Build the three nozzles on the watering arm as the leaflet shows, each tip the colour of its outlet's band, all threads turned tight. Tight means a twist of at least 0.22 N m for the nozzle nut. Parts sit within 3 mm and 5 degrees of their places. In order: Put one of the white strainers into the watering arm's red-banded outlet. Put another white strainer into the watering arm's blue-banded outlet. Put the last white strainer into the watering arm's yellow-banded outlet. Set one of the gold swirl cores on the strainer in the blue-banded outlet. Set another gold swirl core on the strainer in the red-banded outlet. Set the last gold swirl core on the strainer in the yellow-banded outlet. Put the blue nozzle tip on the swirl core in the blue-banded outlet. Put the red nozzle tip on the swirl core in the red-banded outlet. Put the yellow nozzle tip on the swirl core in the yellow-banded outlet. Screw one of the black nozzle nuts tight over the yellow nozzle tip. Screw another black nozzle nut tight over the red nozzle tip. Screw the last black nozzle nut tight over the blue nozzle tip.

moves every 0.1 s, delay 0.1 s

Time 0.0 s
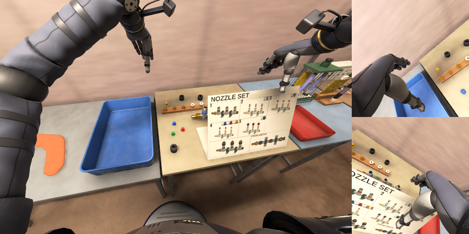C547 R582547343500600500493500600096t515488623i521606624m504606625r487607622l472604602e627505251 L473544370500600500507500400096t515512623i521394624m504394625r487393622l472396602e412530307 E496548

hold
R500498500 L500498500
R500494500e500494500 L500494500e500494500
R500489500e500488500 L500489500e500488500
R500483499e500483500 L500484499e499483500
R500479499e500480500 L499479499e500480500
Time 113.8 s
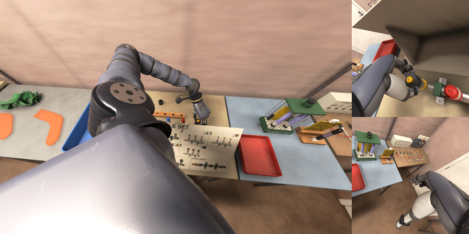C558 R638543221500600500583500556096t515488623i521606624m504606625r487607622l472604602e581502135 L533647340500600500449500586029t516475625i524431625m506432625r490457556l478459551e454562362 E557558

L500499500500550500500
L500499500501550501500t499482495
L500499500501550501500
L500499500501550500500e539503498
L500499500500550500500
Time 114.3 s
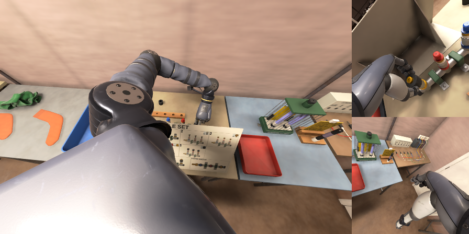C558 R638543221500600500583500556096t515488623i521606624m504606625r487607622l472604602e581502135 L533647340500600500546500589029t515475625i524431625m506432625r490457556l478459551e479568363 E557558

L500499500501550500500
L500499500501550500500e529498496
L500499500501550500500
L500499500501550500500
L500499500501549500500e518491498
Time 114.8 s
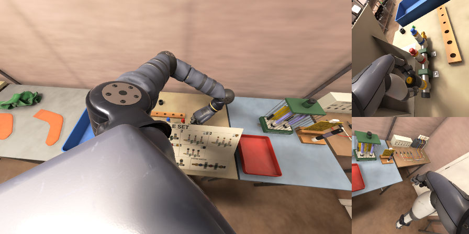C558 R638543221500600500583500556096t515488623i521606624m504606625r487607622l472604602e581502135 L533647340501600500599499516029t515475624i524431625m506431625r490457556l478459551e492567361 E557558

L500499500500546501500e517483500
L500499500500529501500
L499499500500510500500
hold
hold
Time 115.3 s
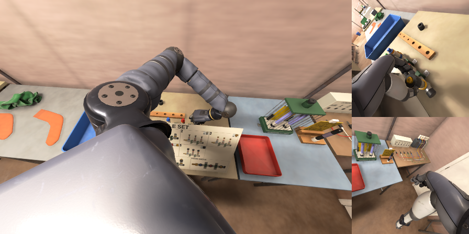C558 R638544221500600500583500556096t515488623i521606624m504606625r487607622l472604602e581502135 L533647340500600500593500463029t515475624i524432625m506431625r490457556l478459551e496563361 E557558

Lt501486496i499507498m501506498
Lt500495499i500502499m500502499
L500499500500499500500t500501500i500499500m500499500
L500499500500495500500t500502500i500498500m499498500
L500499500500478500500t500503500i500497500m500497500
L500499500500459500500i500497500m500497500e493504501
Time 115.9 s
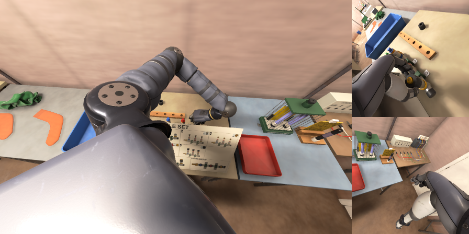C558 R638544221500600500583500556096t515488623i521606624m504606625r487607622l472604602e581502135 L533647340500600500594500466033t514478625i524430625m506430625r490457556l478459551e496563361 E557558

L500500500500449500500t500502500m500498500r500501501l500501501
L499500500500448500500r500501502l501502503
L499500500500448500500t501500500r500502506l500502505e476502505
L499500500500448499500m501500500r500501504
L500500500500448499500l500500502
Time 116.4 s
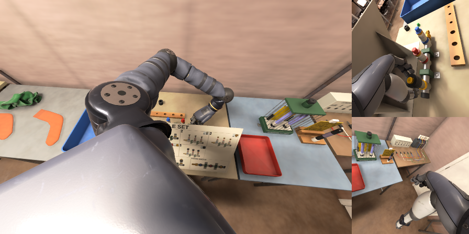C558 R638544221500600500583500556096t515488623i521606624m504606625r487607622l472604602e581502135 L533647340500600500586500551038t515480625i524427625m506427625r490459559l479461554e488565363 E557558

L499500500500448500500r500502503l501500502
L499500501500448500500r500502503e461495503
L500500500500448499500r500501503
L500500500500448499500l500500502
L499500500500448499500r500499501e457487498
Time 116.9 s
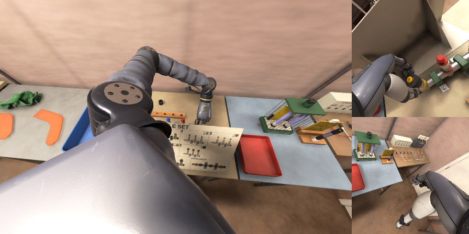C558 R638543221500600500583500556096t515488623i521606624m504606625r487607622l472604602e581502135 L533647340499600501505499600037t515480625i524427625m507427625r490461564l479461558e469564364 E557558

L499500499500448499500r500499501
L500500499500450499500r500499501
L499500499500459499500
L499500499500468499500
L500500499501473500500
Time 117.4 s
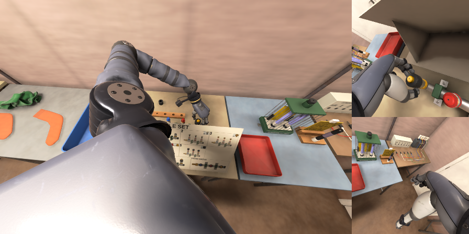C558 R638543221500600500583500556096t515488623i521606624m504606625r487607622l472604602e581502135 L533647340499600500424500565037t515480625i524427625m507427625r490460566l479461559e450558362 E557558

L500500499500476500500
L501499499500485499500
hold
L500500499
hold
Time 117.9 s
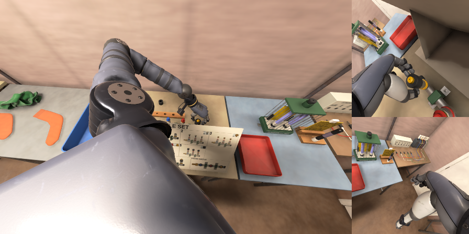C558 R638543221500600500583500556096t515488623i521606624m504606625r487607622l472604602e581502135 L534646340500600500407500536037t515480625i524427625m507427625r490460566l479461559e445556361 E557558

Lt500495500i500504500m500504500
L499501499t500494500i500505500m500505500
Li500505500m500505500
Li500501500m500501500
L500501499500503500500t501490498i499503499m500504498r500500499l500500499
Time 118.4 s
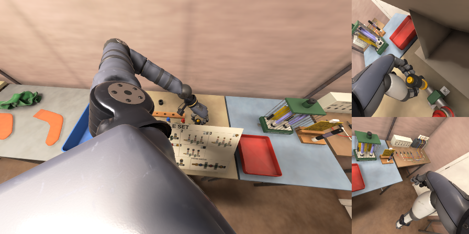C558 R638543221500600500583500556096t515488623i521606624m504606625r487607622l472604602e581502135 L533647340500600501407500537031t515477625i524431626m507431626r490460566l479461559e445556361 E557558

L499501500500512501500t502484496i499506498m499507497r500500497l501500497
L500501500500521501500t502482495i499508498m499508497
L500500499499525500500i499509498m500509497r500500497l501499497
L500500499499528500500r500500497
L500500499500538500500l500500498
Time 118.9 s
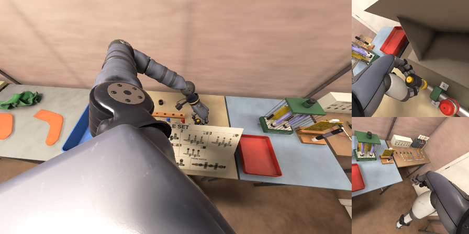C558 R638543221500600500583500556096t515488623i521606624m504606625r487607622l472604602e581502135 L533647340500600500422500563029t515475624i523431625m506431625r491460562l479460556e448557362 E557558

L500500499500547500500r500500497l500500498
L500500499500552500500
L500500499500553500500t501482495r499499497l500499498
L500500499500553500500
L500500499500553500500e544506500
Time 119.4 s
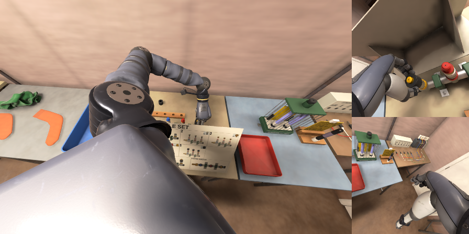C558 R638543221500600500583500556096t515488623i521606624m504606625r487607622l472604602e581502135 L533647339500600500510500600029t515476624i523432625m506432625r490459558l479459552e469566364 E557558

L500500499501553500500m500507498r500499498l500499499
L500500500501553500500
L500500500501553501500e537498496
L499500500501553501500t500482495r500498499l500500499
L499500500501553500500e527495496
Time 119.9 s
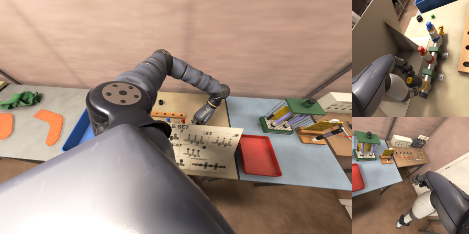C558 R638543221500600500583500556096t515488623i521606624m504606625r487607622l472604602e581502135 L533647340500600499588500547029t516476624i523432625m506432625r490458556l478458551e489566362 E557558

L499500500501553500500
L499500500501553500500
L500500500501549500500e512492499
L500500500501531500500
hold
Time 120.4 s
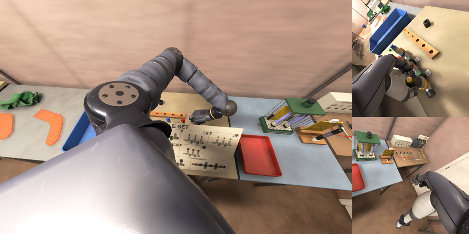C558 R638543221500600500583500556096t515488623i521606624m504606625r487607622l472604602e581502135 L533647340499600500594501465029t516475624i524431625m506432625r490457555l478458551e497563361 E557558

L500500500500502499500
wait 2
Lt499487497i499506499m500506498
Lt500496499i500502499m500502499
L500499500500499500500t500501500i500499500m500499500
L499499500500495500500t500502500i500498500m500498500
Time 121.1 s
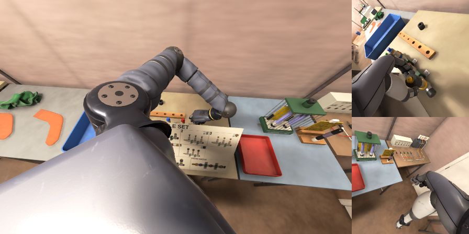C558 R638543221500600500583500556096t515488623i521606624m504606625r487607622l472604602e581502135 L533647340500600500593500464030t515476624i524431625m506431625r490457555l478458551e496563361 E557558

L500500500500478500500t500502500i500497500m500497500
L500500500500459500500i500498500m500498500
L500500501500449500500t500501500m500498500r500501501l500500501
L499500501500448500500r500502504l500501503e481502504
L499500500500448500500l501503504
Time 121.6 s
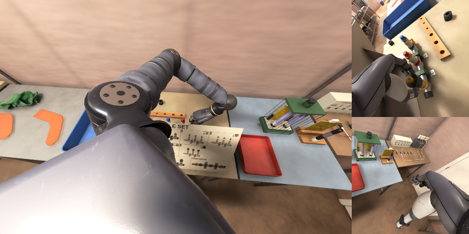C558 R638543221500600500583500556096t515488623i521606624m504606625r487607622l472604602e581502135 L533647340500600500599500515036t515478624i524428625m507428625r490457556l478458551e493565362 E557558

L500500500500448500500r500502506l501502505
L500500500500448499500
L499500500500448499500r500500504l500500503e463495505
L499500500500448499500r500500502
L499500500500448499500r500500502l501500502
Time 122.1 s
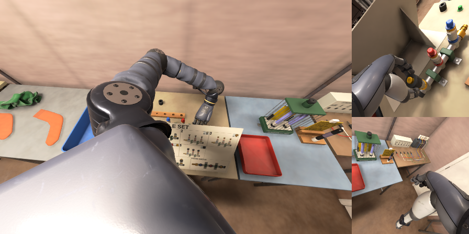C558 R638543221500600500583500556096t515488623i521606624m504606625r487607622l472604602e581502135 L533647340500600500543500590037t515479624i524428625m507427625r490460563l478461557e478566364 E557558

L499500500500448499500r500500502
L499500500500448499500
L500500500500448499500l500500501e460486496
L500499499500450499500
L500499499500459499500
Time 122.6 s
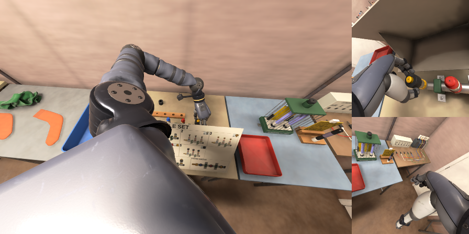C558 R638543221500600500583500556096t515488623i521606624m504606625r487607622l472604602e581502135 L533647340499600500441499581037t515479624i524428625m507427625r490459566l479461559e452559362 E557558

L499500498500469500500
L500500499500473500500
L500500499500476499500
L500500499500485499500
hold
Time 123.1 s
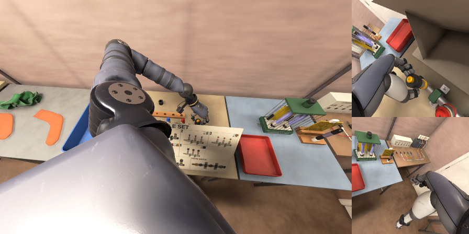C558 R638543221500600500583500556096t515488623i521606624m504606625r487607622l472604602e581502135 L533647340500600500409500541037t515479624i524428625m507427625r490459566l479461560e446557361 E557558

hold
hold
Lt500496500i500504500m500504500
Lt500495500m500505500
Li500504500m500505500
L500500500500503500500i500501500m500501500
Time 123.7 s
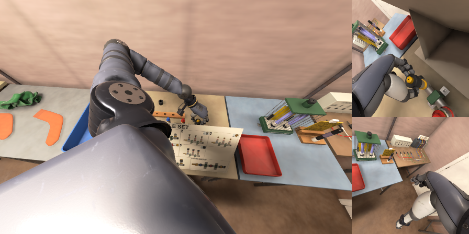C558 R638543221500600500583500556096t515488623i521606624m504606625r487607622l472604602e581502135 L533647340500600500407500537032t515477624i524430625m507430625r490459566l479461560e445557361 E557558

L500500500500512500500t500491498i499504499m500503498r500500498l500500498
L500500500500521500500t501484496i499507498m499506497r500500497l501500497
L500500500500526500500t501483495i499508498m499508497
L501500500500530500500i499509498m500509498r500500497l501499497
L501500500500539500500t500484496r500500497
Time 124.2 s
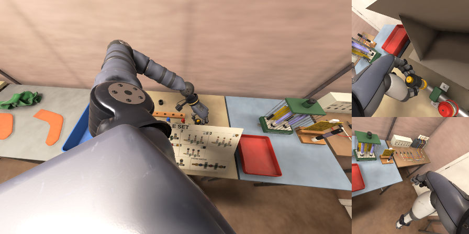C558 R638543221500600500583500556096t515488623i521606624m504606625r487607622l472604602e581502135 L533647340500600500420500560029t516475624i524431625m506431625r490460563l479461557e448558362 E557558

L501500499500548500500m500508498l500500498
L500500499500552500500r500500497l500500498
L500500500500553500500
L500500500500553500500r500499497l500499498e545508502
L500500499501553501500
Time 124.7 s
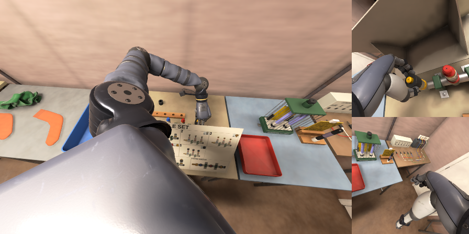C558 R638543221500600500583500556096t515488623i521606624m504606625r487607622l472604602e581502135 L533647340501600500492500600029t516476624i524432625m506432625r491460559l479460553e465565363 E557558

L500500499501553501500
L500500500501553500500r499499499l500499499
L500500500501553500500e537498496
L500500500501553500500
L500500500501553500500r500499499e528494496
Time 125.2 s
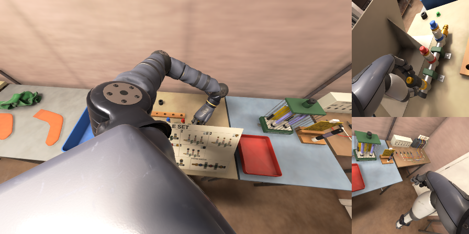C558 R638543221500600500583500556096t515488623i521606624m504606625r487607622l472604602e581502135 L533647340500600499584500554029t516476624i524432625m506432625r490458557l478459551e489567362 E557558

L500500500501553500500
L500500500501553500500
L500500500501548500500
L500499500501529500500
hold
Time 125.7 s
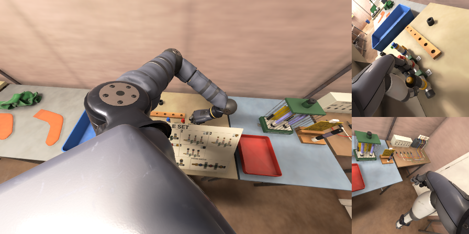C558 R638544221500600500583500556096t515488623i521606624m504606625r487607622l472604602e581502135 L533647340500600500596500472029t516476624i524432625m506432625r490457556l478459551e496564361 E557558

hold
Lt499488497i499506499m500505498
Lt500497500i500502500m500502500
Lt500501500i500499500m500499500
L500499500500496500500t500502500i500498500m500498500e500497501
L500500500500478499500t500503500i500497500m500497500e498499501
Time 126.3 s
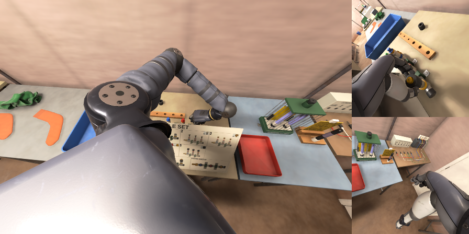C558 R638543221500600500583500556096t515488623i521606624m504606625r487607622l472604602e581502135 L533647340500600500593500464031t516477625i524431626m506431626r490457556l478459551e496564361 E557558

L500500500500458499500
L500500500500449500500t500501500m500498500r500501501l500501501
L499500500499448500500r500503503l500501504
L499500500499448500500r500502506l500501503
L499500501500448500500l501501506e473500505
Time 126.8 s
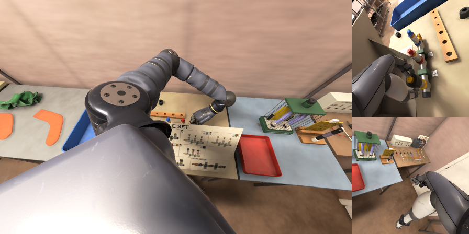C558 R638543221500600500583500556096t515488623i521606624m504606625r487607622l472604602e581502135 L533647340500600500594500534037t516479624i524428626m506427626r490459558l478460553e491566362 E557558

L500500500500448500500r500500503l501501504
L500500500500448499500r500500502l501501504
L499500500500448499500r500500502
L499500500500448500500r500500502e459491502
L499500500500448500500r500500502
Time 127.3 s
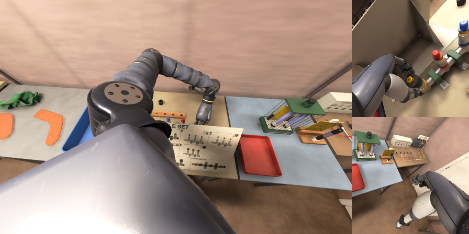C558 R638543221500600500583500556096t515488623i521606624m504606625r487607622l472604602e581502135 L533647340500600500524500597037t516479624i524428626m506427626r490460564l479461559e473566364 E557558

L499500500500448499500
L499500499500448499500r500500501
L500499499500450499500
L500499499500459499500
L499500499501469499500
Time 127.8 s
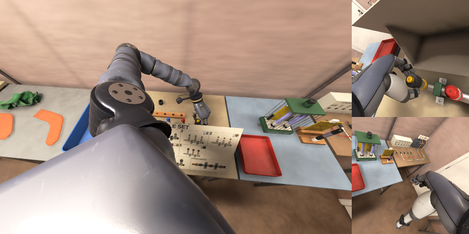C558 R638543221500600500583500556096t515488623i521606624m504606625r487607622l472604602e581502135 L534647340499600500434500575037t516479624i524428626m506427626r490460566l479461560e452560362 E557558

L499501499501473500500
L500500499500476500500
L501499499499485499500
L500500499
L500500500500499500500
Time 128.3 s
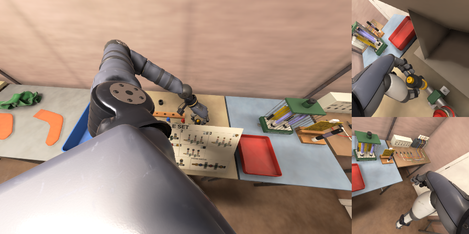C558 R638543221500600500583500556096t515488623i521606624m504606625r487607622l472604602e581502135 L533647340500600500407500537037t516479624i524428626m506427626r490460566l479461560e445557361 E557558

L500500500
hold
Lt499496500i500505500m500505500
Lt499495500i500506500m500506500
Lt500495500m501506500
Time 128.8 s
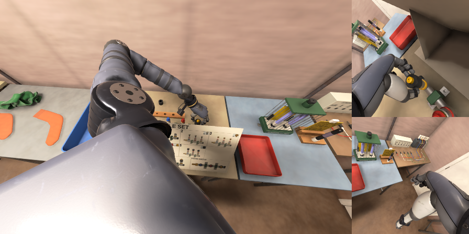C558 R638543221500600500583500556096t515488623i521606624m504606625r487607622l472604602e581502135 L533647340500600500407500536032t515478625i524431626m506431626r490460566l479461560e445557361 E557558

L500500500500501500500t500495499i500502499m500501499
L500501500500503500500t501489497i499505498m500504497r500499498l500500498e504497502
L500501500500512500500t501483496i499508498m500507497r500500497l501500497
L500500500500521500500t501483496i499508498r500500497
L500500500500526500500t501483496i499509498m500508498r500500497l501499497
